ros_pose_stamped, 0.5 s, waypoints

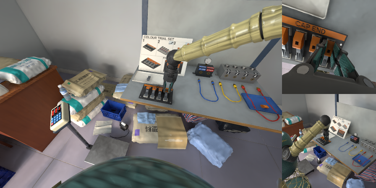R 717 -34 47, 0 0 -100, -3 -100 0, 21. Head 13 45. Camera 128 18 546, 69 16 -70, 23 -97 0
pose: {position: {x: 0.7169, y: -0.0342, z: 0.0471}, orientation: {x: 1.000, y: -0.014, z: 0.002, w: 0.001}}
gripper: {position: 0.0213}
head: {pan: 0.232, tilt: 0.778}

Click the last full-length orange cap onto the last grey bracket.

pose: {position: {x: 0.7166, y: -0.0344, z: 0.0378}, orientation: {x: 1.000, y: -0.022, z: 0.002, w: -0.001}}
gripper: {position: 0.0005}
